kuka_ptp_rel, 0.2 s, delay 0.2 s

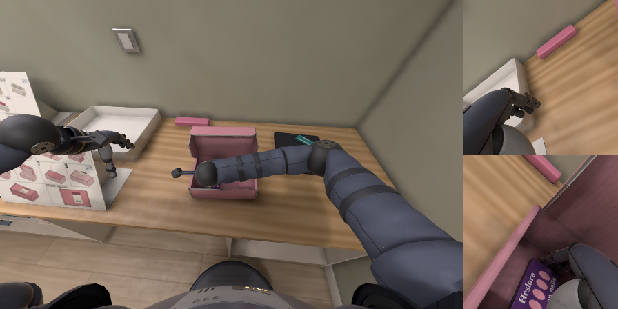R joints 73 6 -100 98 34 -87 101, 481 78 817, 1 0 -100, 100 -2 1, 96, tips 15 -10 124, 21 102 126, 4 106 125, -12 103 122, -27 100 104. L joints 47 88 -42 130 67 -67 45, 448 353 990, 0 0 -100, -100 0 0, 96, tips 15 12 123, 21 -106 124, 4 -106 125, -13 -107 121, -28 -105 102. Torso joints 665. Base. Head 0 49. Camera 128 0 1374, 66 0 -75, 0 -100 0

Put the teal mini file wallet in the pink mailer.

R: PTP_REL {A1 3.21, A2 -0.28, A3 -0.25, A4 6.69, A5 -2.40, A6 -6.23, A7 3.95}
R: SET_middle({middle_x 0.0, middle_y -2.4, middle_z 0.1})
L: PTP_REL {A1 -0.13, A2 -0.12, A3 -0.13, A4 -0.09, A5 -0.23, A6 0.11, A7 0.04}
SET_torso({t1 1.2})
